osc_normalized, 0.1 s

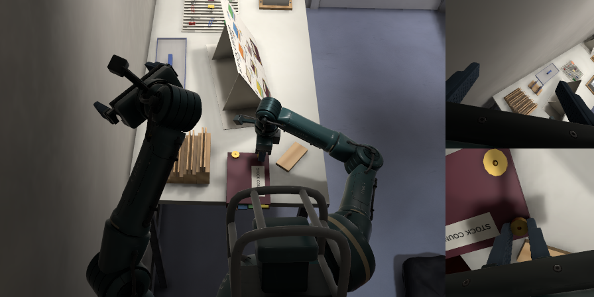R 476 -322 50, 1 1 -100, 76 -65 0, 22. L 411 91 651, 85 4 -52, 16 -97 17, 110. Base. Camera -208 305 1331, 48 -34 -81, -55 -83 1

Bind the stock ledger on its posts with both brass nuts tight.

[0.003, 0.000, -0.007, 0.000, 0.004, 0.233, 0.31, 0.000, 0.000, 0.000, 0.000, 0.000, 0.000, -1.00, 0.000, 0.000, 0.000]
